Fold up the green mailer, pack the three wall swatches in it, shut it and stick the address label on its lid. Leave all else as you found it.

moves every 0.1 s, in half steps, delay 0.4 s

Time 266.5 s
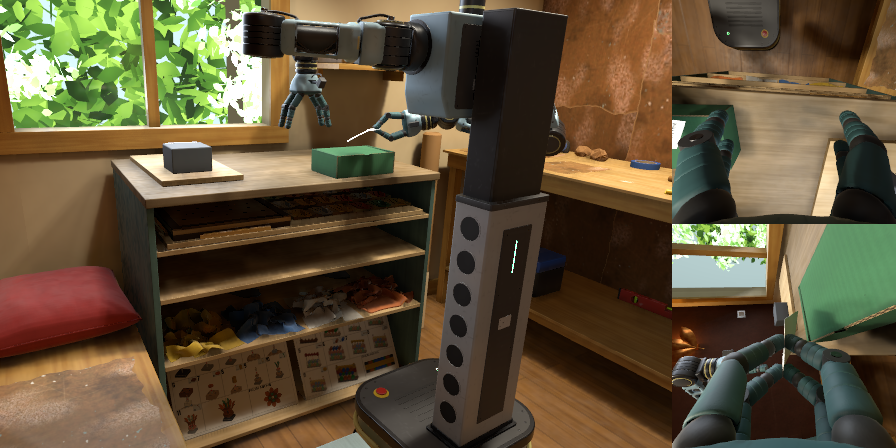C517 R539541650402521502521598499000t519496631i519506631m481504630r481493630e666540630 L484534613500600500417500444112t519566631i519434631m481434631r481566631e465481540

R489494572501504544500e476508518 L508500548493500496500t500489500i500511500m500512500r500488500
R489494575501510544500e445532470 L509502555493500496500t500489500i500511500m500511500r500489500
R488494556500520537500e440538442 L509502558493500496500t500489500i500511500m500511500r500489500
R488496534498530524500 L508502557493500496500t500489500i500511500m500512500r500489500
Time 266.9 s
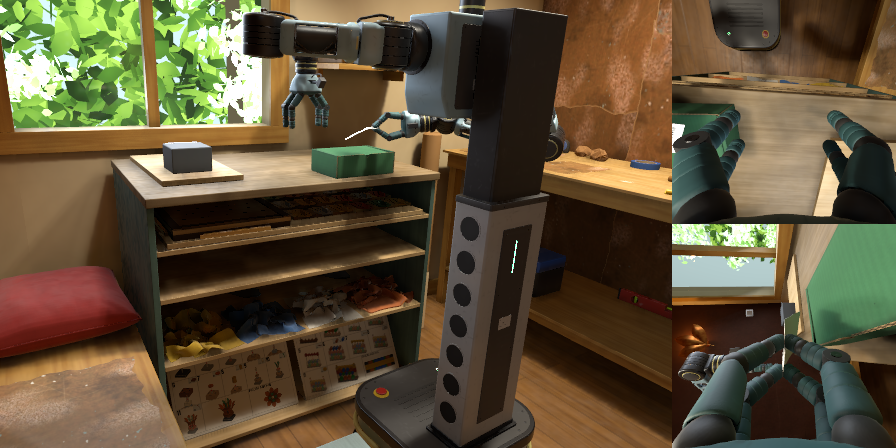C517 R538540653401511500511599500000t519496631i519506631m481504630r481493630e663543624 L484534616501600499417500444088t519551632i519448631m481448631r481552631e464481542

R487504510494542506500 L509502555493500496500t500488500i500512500m500512500r500488500
R483504494492550494500e526480553 L512502555494500494500t500488500i500512500m500512500r500488500
R486506483490556487500 L514502557496500496500t500487500i500512500m500512500r500488500
R490512482489560483500 L514504557496500496500t500494500i500513500m500512500r500488500
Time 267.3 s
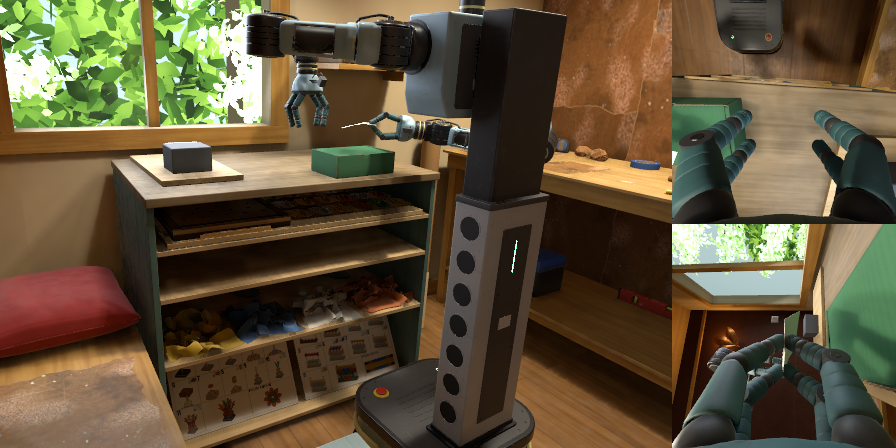C517 R536538664401489506489599500000t519496631i519506631m481504630r481493630e658546624 L485535625503600494417500444061t519538632i519460631m481461631r481539631e464481552

R497524483489564477500 L518506555t500494500i500506500m500506500r500494500
R493526482487564476500 L521508550i500506500m500505500r500494500
R487522476486562474500 L527510544500500500500t500495499i500504499m500505499r500496499
R485518476487562476500 L528512543t500498500i500503500m500502500r500497500
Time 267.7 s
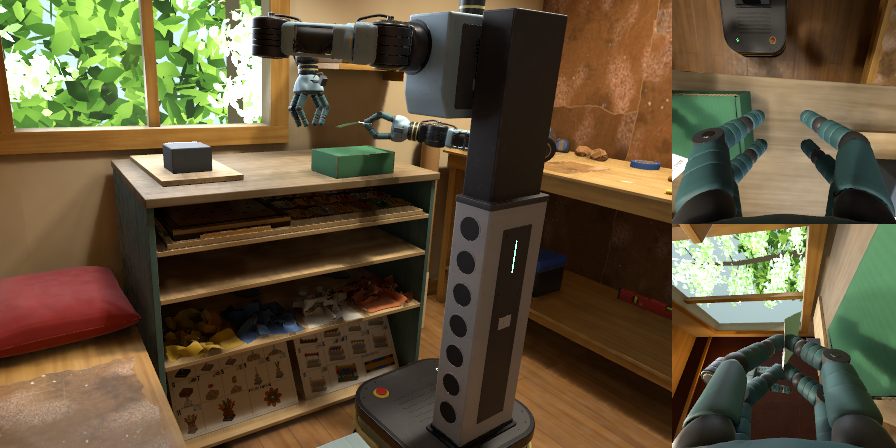C517 R532538664406491532490599499000t519496631i519506631m481504630r481493630e658545627 L486535633507599490417500444033t519523632i519474632m481475631r481526631e466481563

R485518479486556477500 L529514544t500499500m500501500
R487522484487550479500 L531514546
R492528489489538483500 L531514546
R496534493489524486500 L532514544e525502548
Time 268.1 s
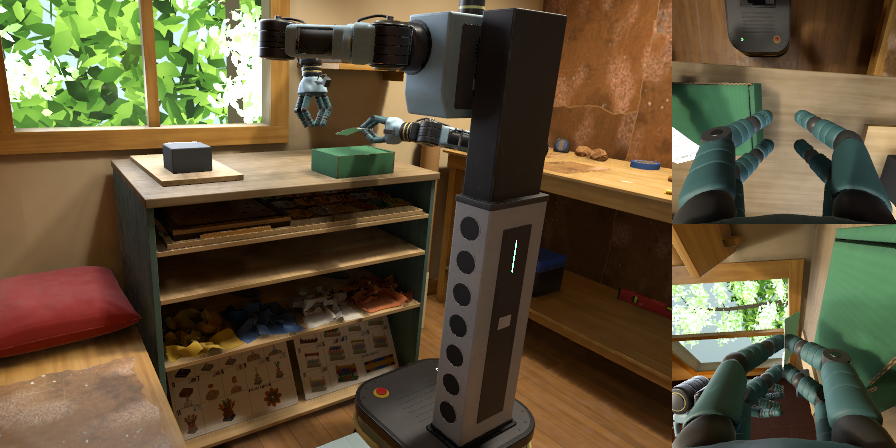C517 R531543662422505563501600494000t519496631i519506631m481504630r481493630e652547629 L490537642508599489417500444021t519518631i519481631m481482631r481519631e469482572

R497534497485512487500 L532514544e526502547
R500532500480506486500 L532512544e529502547
R501526501472502483500 L532514544e531506546
R501520501468502479500 L531512543
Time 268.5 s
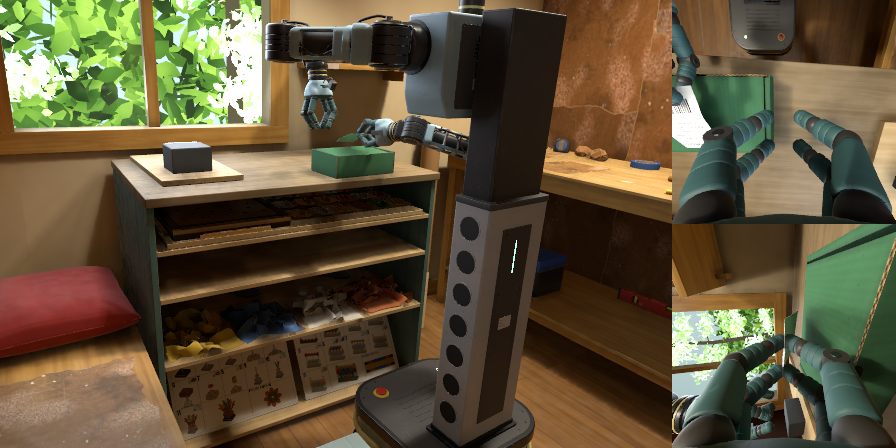C517 R529547660442517580510598486000t519496631i519506631m481504630r481493630e638552617 L494539649508599488417500444020t519518631i519482631m481482631r481518631e472483580

R500514500463500477500 L532512541
R500510500463500477500 L532510538
R500508497469498480500 L534510534
R501506496477498486500 L534508531
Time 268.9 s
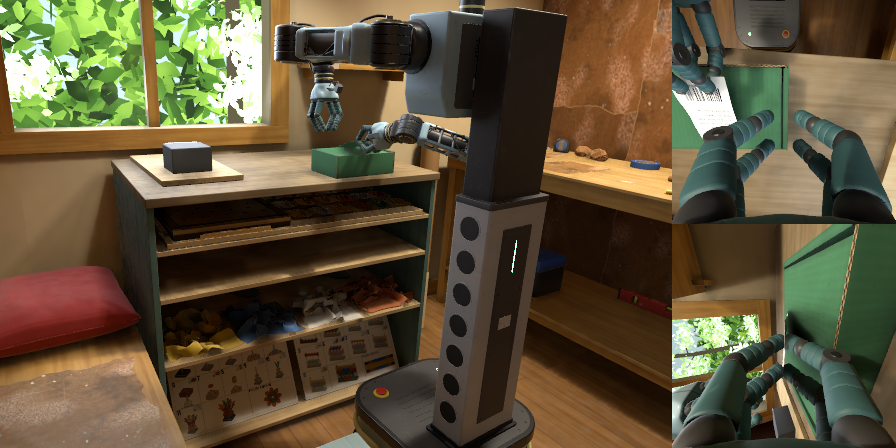C517 R529552660448531579517595474000t519496631i519506631m481504630r481493630e633552614 L499542656508599488417500444020t519518631i519482631m481482631r481518631e477483587

R501504496486498491500 L535508527
R501500499493500496500 L537508523500500500500
L537508520
L537506520
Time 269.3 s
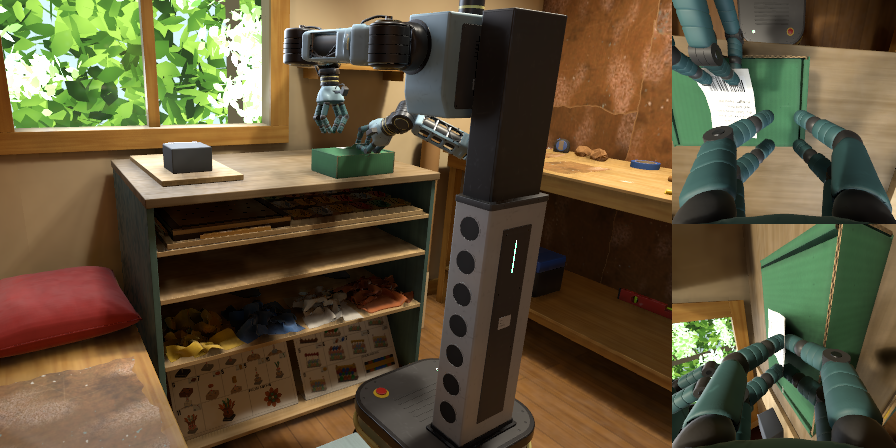C517 R529555660453551571528586457000t519496631i519506631m481504630r481493630e628552612 L503544663508599488417500444020t519518631i519482631m481482631r481518631e482484594

L537506520
L537506520
L537506520
L537506520
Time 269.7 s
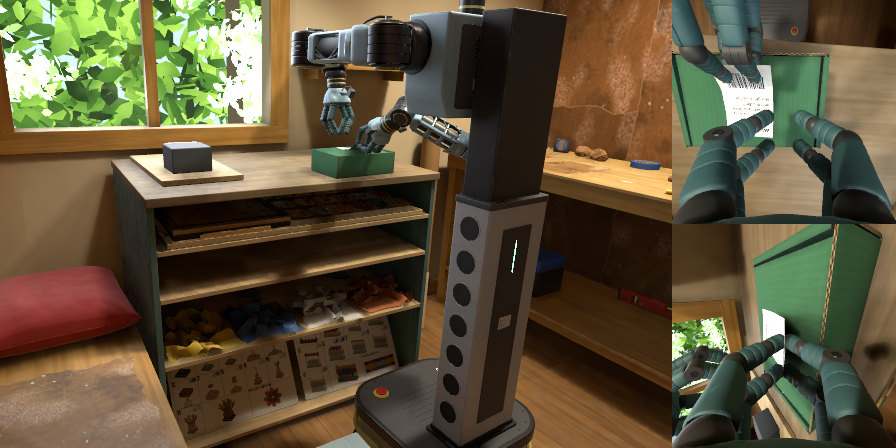C517 R529555660454556569531583453000t519496631i519506631m481504630r481493630e625552612 L509545667508599488417500444020t519518631i519482631m481482631r481518631e487486598

L532506519
L530504516
L523504512
L517502509
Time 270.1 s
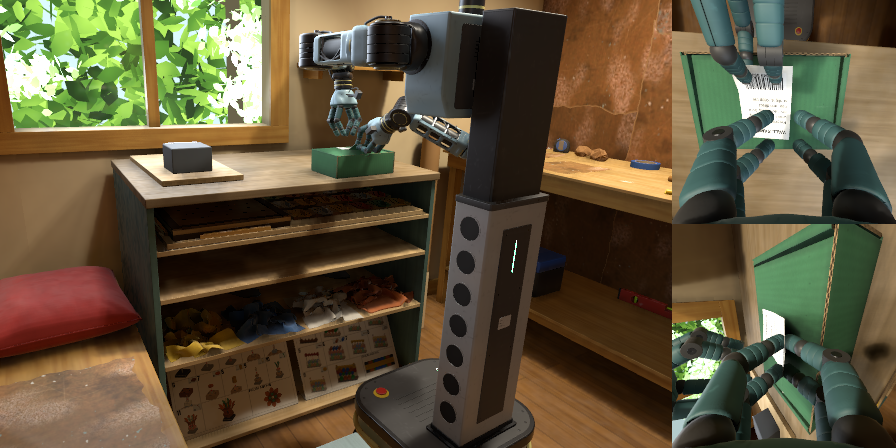C517 R529555660454556569531583453000t519496631i519506631m481504630r481493630e625552612 L514546670508599488417500444020t519518631i519482631m481482631r481518631e491487602

hold
L506500500
hold
hold
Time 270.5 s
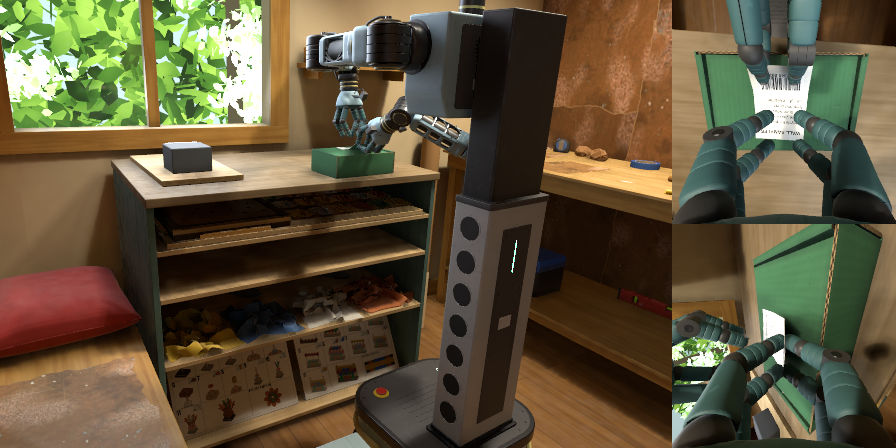C517 R529555660454556569531583453000t519496631i519506631m481504630r481493630e625552612 L519547673508599488417500444020t519518631i519482631m481482631r481518631e496487605

hold
hold
hold
L501498496
hold
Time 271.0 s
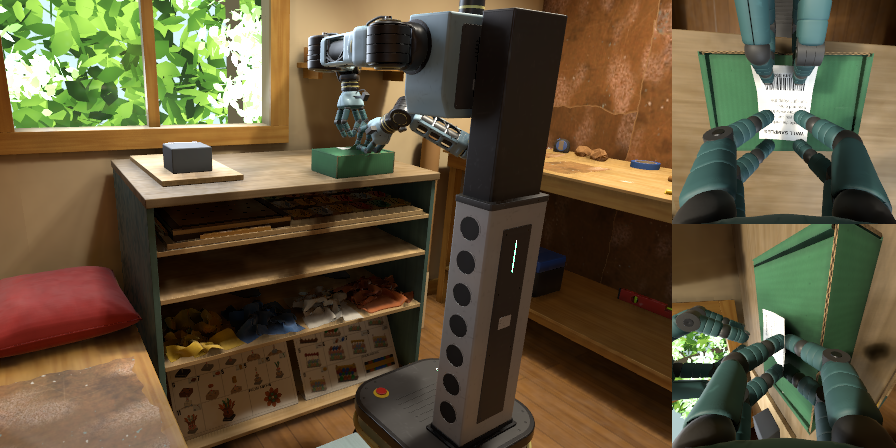C517 R529555660454556569531583453000t519496631i519506631m481504630r481493630e625552612 L519547674508599488417500444020t519518631i519482631m481482631r481518631e497487606

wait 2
R501500499501500499500 L501506499e503496500
R500500500501500496500 L501516499
R500502500503500494500 L501528499
R499502501501500493500 L501538499
R499502501501500493500 L500540500500502500500
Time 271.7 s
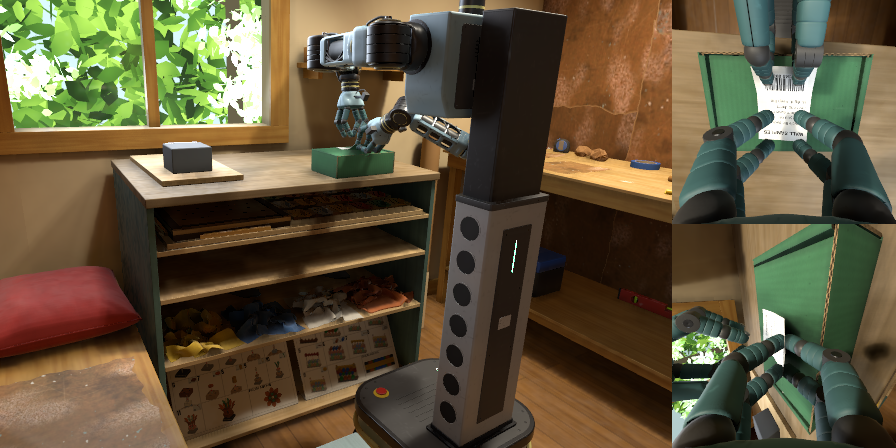C517 R529555660454556569531583453000t519496631i519506631m481504630r481493630e625552612 L519547673508599488417500444020t519518631i519482631m481482631r481518631e497487606

R499500501501502493500 L500538500
L501532499
L501526499
R501500499 L501518499
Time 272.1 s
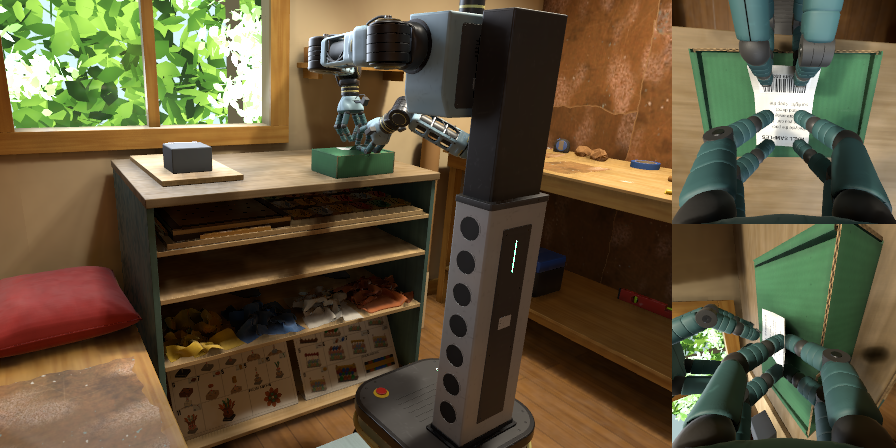C517 R529556660456556570533582454000t519496631i519506631m481504630r481493630e625551612 L519552674508599488417500444020t519518631i519482631m481482631r481518631e497488606

L501512499
hold
hold
hold
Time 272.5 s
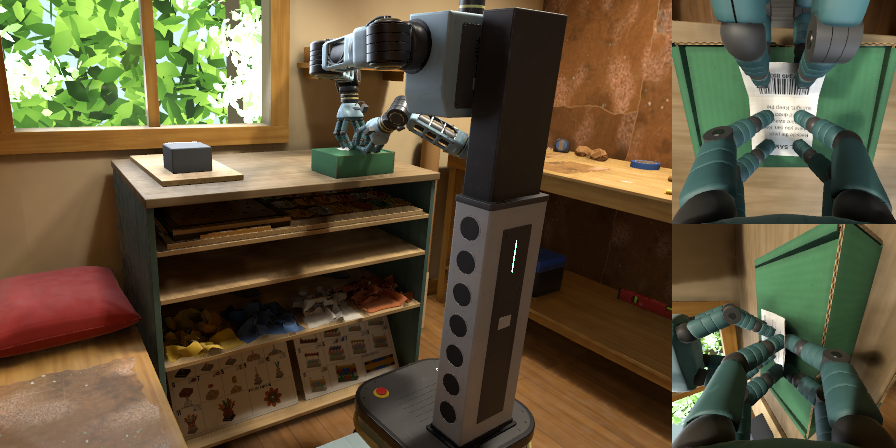C517 R529556660457557570535582455000t518495631i519506631m481504630r481493630e623551612 L519557674507599488416500445020t519518631i519482631m481482631r481518631e498491606

hold
hold
hold
hold
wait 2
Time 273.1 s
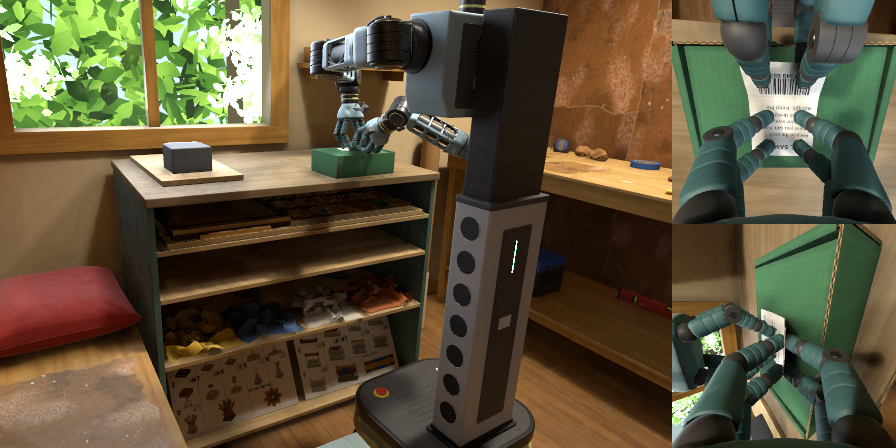C517 R529556660458557570535582455000t519495631i519506631m481504630r481493630e623551612 L519557674507599489416500445020t519518631i519482631m481482631r481518631e498491606

R501498499t500508496i500487493m500489494r500511495
R501496499t500501500i500501500m500499500r500499500
R501494499499498501500t500498500i500502500m500502500r500498500
R501492499t500496500i500504500m500504500r500496500
R501492499t500491500i500507500m500507500r500493500
R503492497t500492500i500507500m500508500r500492501
R509492489t500495500i500506499m500505500r500496501
R516492479501500501500r500500501
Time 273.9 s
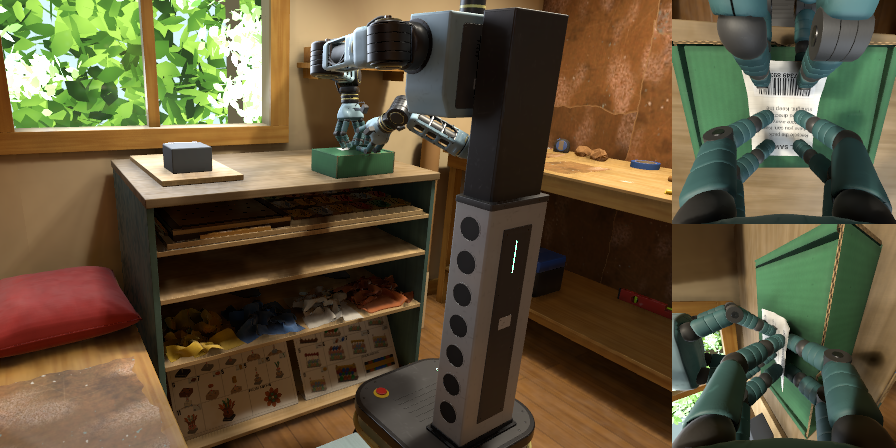C517 R529555660457557570535582455000t519494631i519508631m481506631r481491630e623551612 L519557674507599489416500445020t519518631i519482631m481482631r481518631e498491606

R523494469
R527494462m500501501 L500510497t500501499m500499501
R527496459503500503500
R527498459503500506500i500500499 Lm500498502r500503502
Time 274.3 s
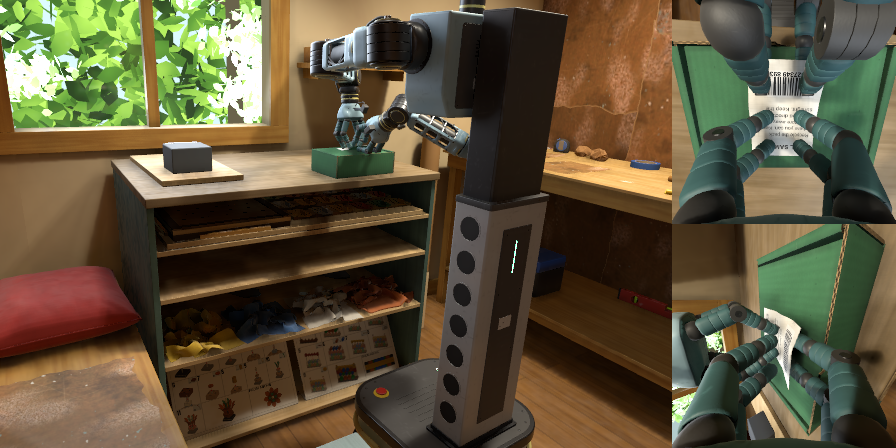C517 R529554660456557570535582455014t519486631i519516632m481513631r481485631e623551613 L519557674507599489416500445020t519518631i519482631m481482631r481518631e498491606

R532502452503500509500i500499499 Lm500498502r500504502
R532508449503502511500 Lt500500501
R529528452503500511500 Lm500497502r500505502
R522546462503500509500i500499500
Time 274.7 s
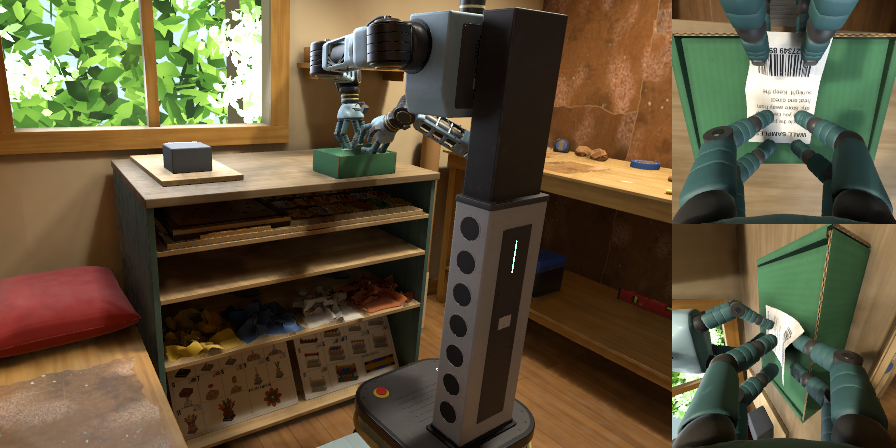C517 R532554655455556570534583456014t519486631i519516631m481514631r481486631e627552611 L520557674507599489416500445021t519518631i519482631m481483630r481516630e498491606

R513562479503500506500i500498500 Lr500506502
R504566493 Lm500496502
R494554508 Lr500507502
R486538520i500499501
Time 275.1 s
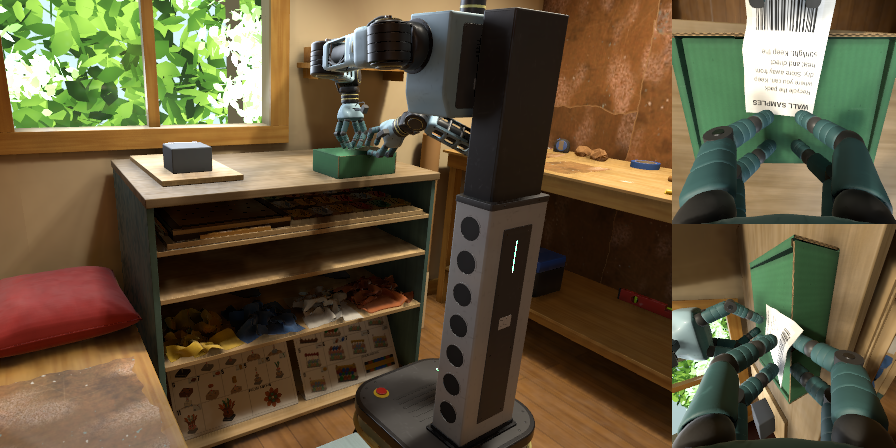C517 R537556647452552571529586457013t519486631i519516630m481514631r481486631e635551608 L520557674507599489416500445021t519519631i519482631m481483631r481516631e498492606

R483520525i500500501 Lm500495502r500508502
R484512524 Lm500495501
R487506518500500500500 Lm500494501r500508501
hold
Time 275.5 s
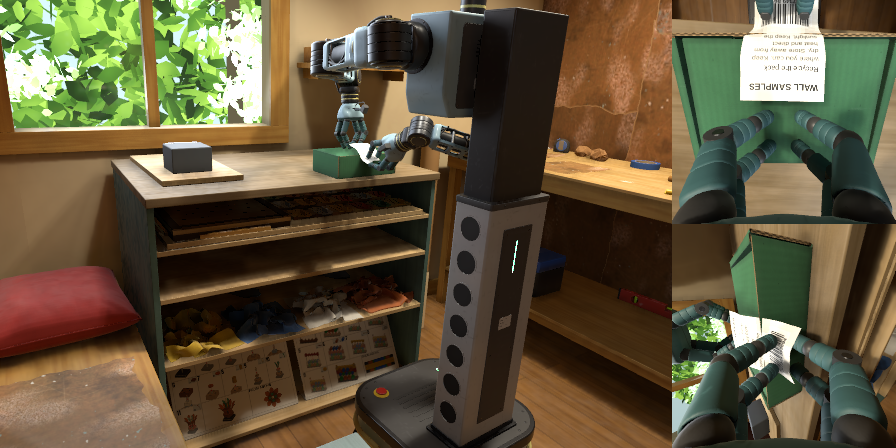C517 R538565646451550572527587458012t519486631i519514630m481514631r481486631e640551608 L520557674507599489416500445021t519519631i519482631m481484631r481516631e498492606

Lr500509502
Rt500497501r500497501
Rr500496501 L500510497m500495502
Rt500496502
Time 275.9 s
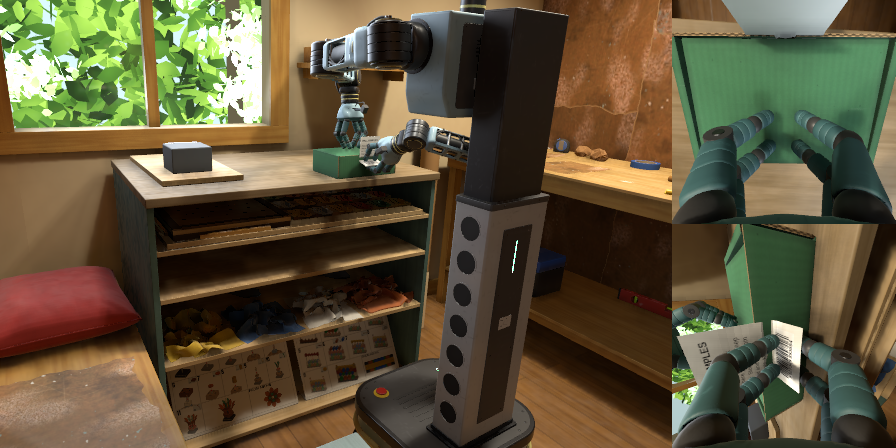C517 R536567649451550572527587458010t519488630i519514631m481515632r481488631e638551610 L519557674507599489416500445021t519519631i519482631m481483631r481517631e498492606

R497500503t500497501i500495500m500494500r500503501
hold
Rt500498501i500495500m500494500
Ri500494500m500498499r500498500
Rt500501500i500496498m500494498r500504498 Lm500494502
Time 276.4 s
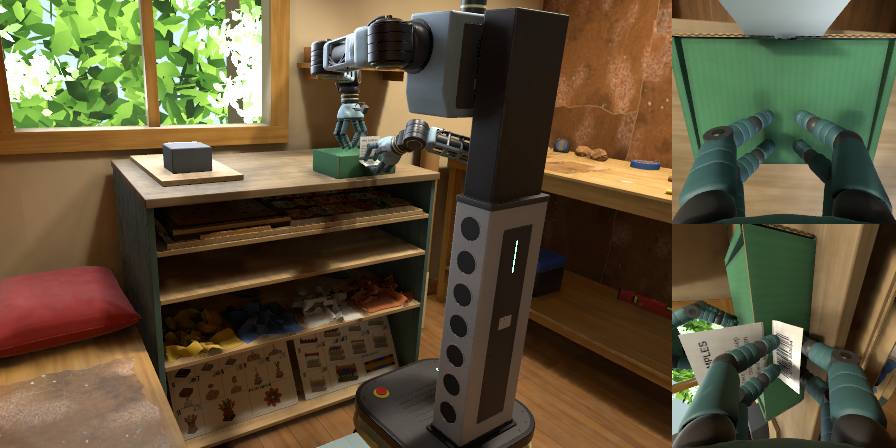C517 R536567649451550572527587458009t519488630i519514631m481514632r481488630e638551610 L519557674507599489416500445021t519519631i519482631m481482631r481518631e499492606

Rt500504499i500493497m500490496r500510496
Rt500506497i500491495m500489495r500513494
Ri500493497m500491497r500512495
R500502503t500504498m500494497
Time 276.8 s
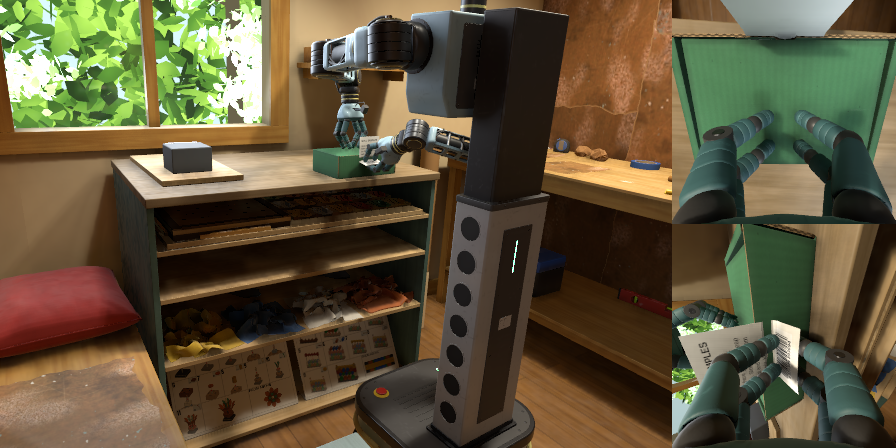C517 R536567649451550572527587458005t519488630i519509632m481511632r481489631e638551610 L519557674507599489416500445021t519519631i519482631m481482631r481519631e498492606

R501500499i500496498m500495498
R503498494 Lr500506503
R506496492
R506494492
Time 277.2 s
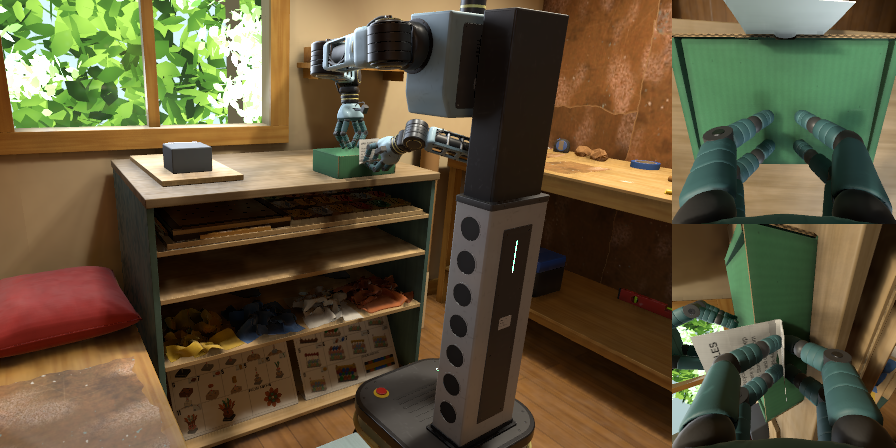C517 R535567650451550572527587458000t519491629i519505629m481505629r481493630e638551610 L519557674507599489416500445021t519519631i519482631m481482631r481519631e498492606

R507494490
R506494492
R506494492i500497499 Lm500495502
R504496493
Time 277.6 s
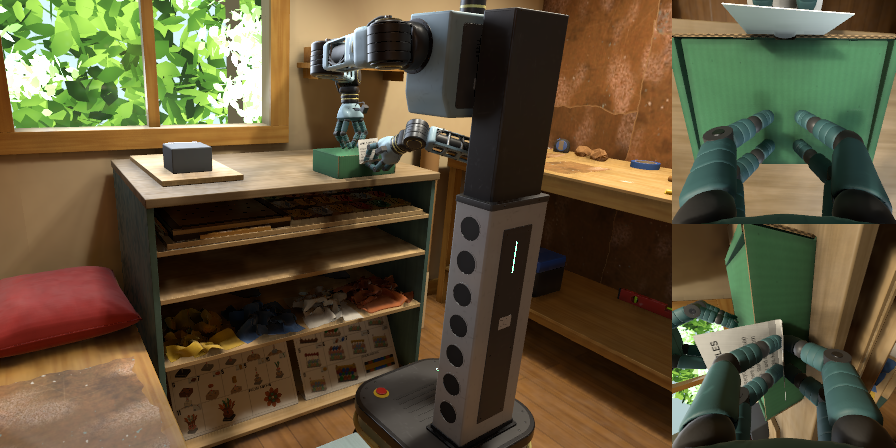C517 R536567649451550572527587458000t519491629i519504629m481506629r481493630e638551610 L519557674507599489416500445021t519519631i519482631m481482631r481518631e498491606

Lr500507502
hold
hold
hold
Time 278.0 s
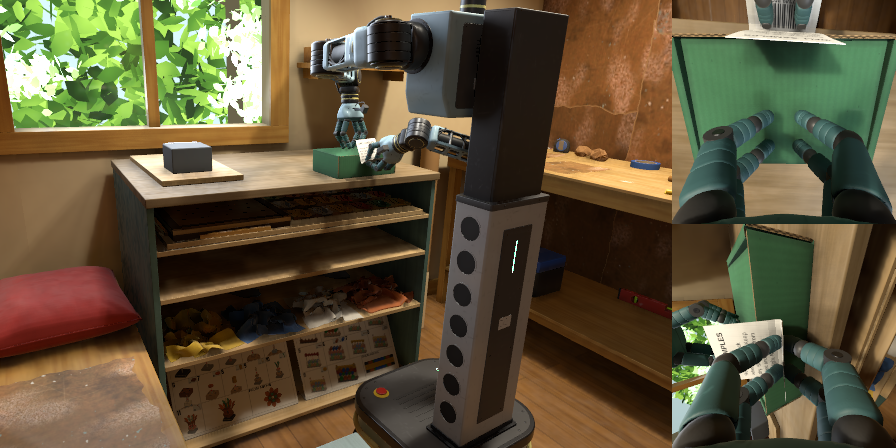C517 R537566647451550572527587458000t519491629i519505629m481506629r481493630e639551609 L519557674507599489416500445021t519519631i519482631m481482631r481518631e499491606

Rm500495498
hold
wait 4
R499500501m500496499
Lr500506501
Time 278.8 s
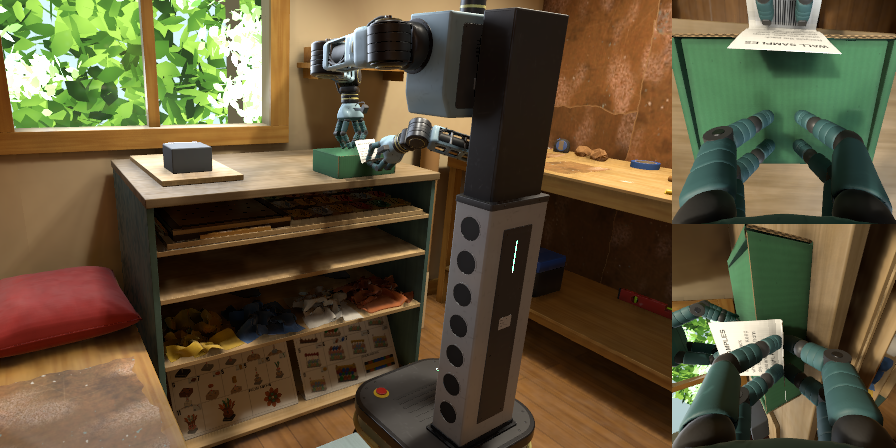C517 R537565647451550572527587458000t519491629i519505629m481506629r481493630e639551609 L519557674507599489416500445021t519519631i519482631m481482631r481518631e498491606

hold
Rm500495498
Ri500497499
hold
L500506497
L500498497
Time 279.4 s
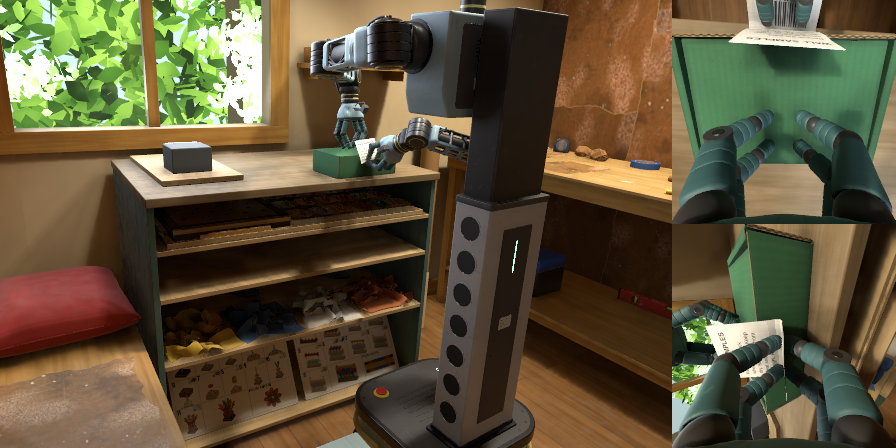C517 R537566647451550572527587458000t519491629i519505629m481507630r481494630e639551609 L519557674507599489416500445021t519519631i519482631m481482631r481518631e498491606

R501496499t500503499 L500482497
R501490499504500501500 L500462497m500494501
R503478497507500504500 L501440499m500498500r500499500
R506466494513500507500 L503424500500498500500m500503499r500496499
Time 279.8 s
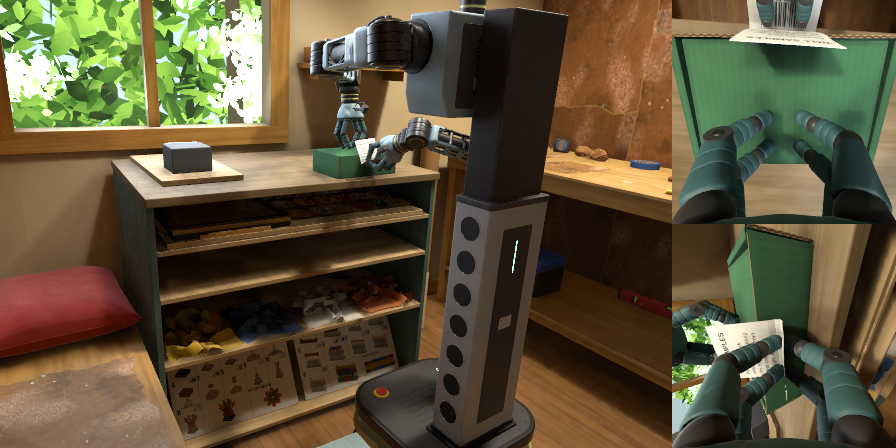C517 R537566647451550572527587458000t519491629i519505629m481507630r481494630e639551609 L519557674507599489416500445021t519519631i519482631m481482631r481519631e498492606

R506454494518500510500 L503424500m500504499r500495499
R504448499523500514500 L503434500m500504499e501466504
R500446503530500519500 L501454499
R497446506537500523500
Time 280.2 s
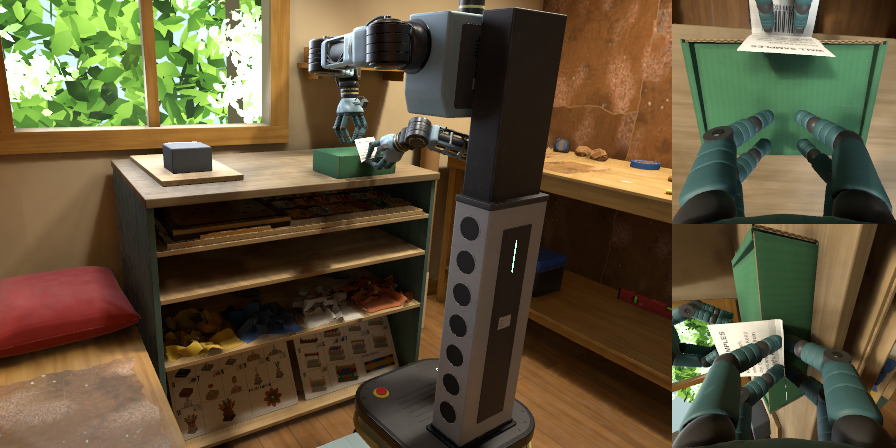C517 R537564647451548573526588460000t519492629i519505629m481507630r481494630e639551609 L519551674507599489416500445021t519519631i519482631m481477632r481523632e498490606

R493448510537500523500 L501488499
R489456517532500521500
R481468527524498516500
R473480541i500497499
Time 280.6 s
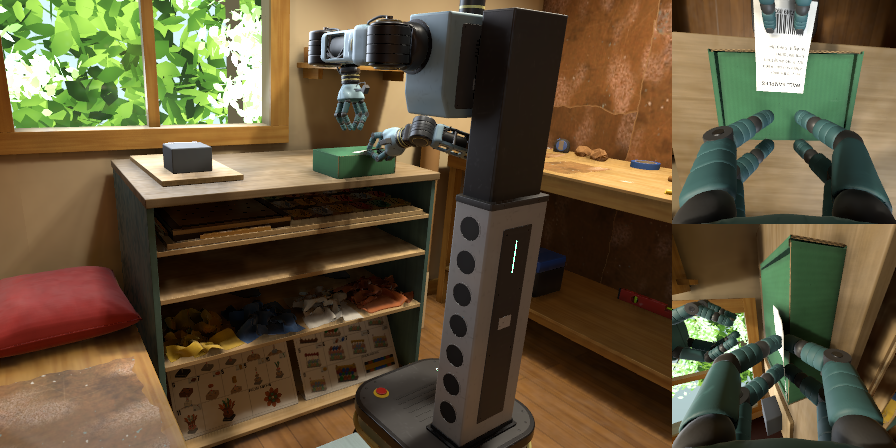C517 R537555648448534578519594472000t519492629i519505629m481507630r481494630e641551610 L519541674508599489417500444021t519519631i519482631m481481631r481519631e497484606

R467492549503500503500t500504498
R466500553496500499500
R469508545492500494500
R477518534489500491500
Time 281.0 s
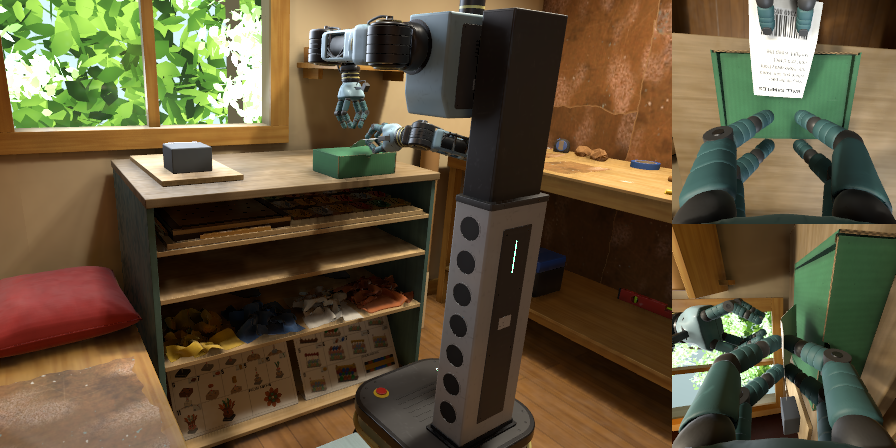C517 R535548651445515582509599488000t519492629i519505629m481507630r481494630e641551614 L520540675508599489417500444021t519519631i519482631m481482631r481519631e497483606

R487522521483500489500t500503499
R494526511477500486500
R499522504470500481500
R500518500466500477500
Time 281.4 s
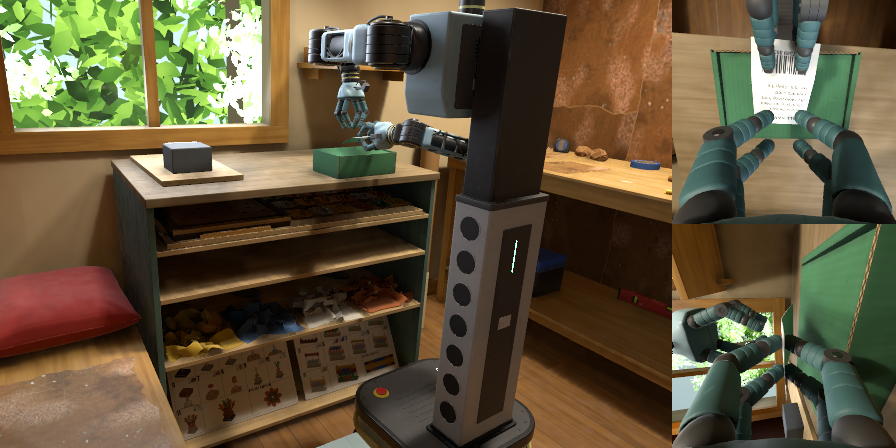C517 R530549659445517582510599486000t519492629i519505630m481507630r481494630e636552618 L519540675508599489417500444021t519519631i519482631m481482631r481519631e497483606

R499514499465500476500 L501502496
R499512499465500476500 L503510494
R499508499468500479500e459498487 L504520493
R500506497475498483500e466498488 L506532492
